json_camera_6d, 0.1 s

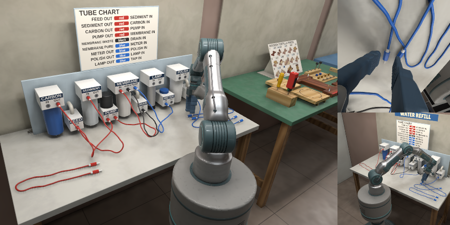R 141 -6 1573, -10 98 15, 44 18 -88, 32. Base. Camera 796, 6 -87 -49
{"arm": {"position": [0.141, -0.006, 1.573], "rotation": [0.893, 0.026, 0.449, 0.438, 0.176, -0.882], "gripper": 0.032}, "base": [0.000, 0.000, 0.000]}

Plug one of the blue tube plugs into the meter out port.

{"arm": {"position": [0.141, -0.006, 1.573], "rotation": [0.895, 0.022, 0.446, 0.437, 0.170, -0.883], "gripper": 0.032}, "base": [0.000, 0.000, 0.000]}
